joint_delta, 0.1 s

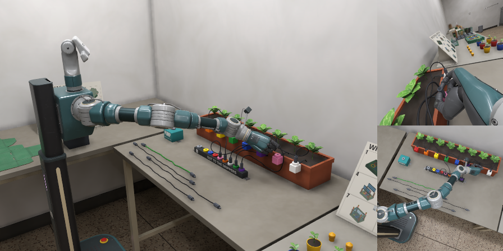R joints 95 56 -122 49 -144 39 -24, 716 -656 150, 82 -17 -55, -17 -98 6, 1, tips 18 36 106, 18 58 108, 7 45 63, -10 43 56, -22 42 51. Torso joints 626. Base. Camera -434 -1708 836, 51 78 -35, 83 -56 -4

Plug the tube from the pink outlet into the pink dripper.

R498498500499500500501499t502516491i504482489m500500499r500501498l500501499 B500500500
